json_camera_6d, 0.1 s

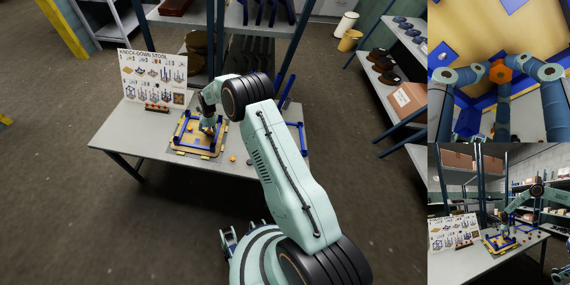R -27 -61 914, 0 55 83, 98 -15 11, 22, tips 0 -18 146, 22 3 146, -9 15 145. Base. Camera 783, 0 -55 -84
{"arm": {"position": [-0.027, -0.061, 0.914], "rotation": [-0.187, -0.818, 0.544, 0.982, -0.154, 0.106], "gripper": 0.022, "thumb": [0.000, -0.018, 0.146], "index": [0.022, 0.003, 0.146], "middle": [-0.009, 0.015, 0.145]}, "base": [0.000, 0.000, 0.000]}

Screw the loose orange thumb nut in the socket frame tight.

{"arm": {"position": [-0.027, -0.062, 0.915], "rotation": [-0.088, -0.828, 0.553, 0.996, -0.071, 0.053], "gripper": 0.007, "thumb": [0.000, 0.003, 0.135], "index": [-0.012, 0.002, 0.130], "middle": [0.001, -0.010, 0.132]}, "base": [0.000, 0.000, 0.000]}
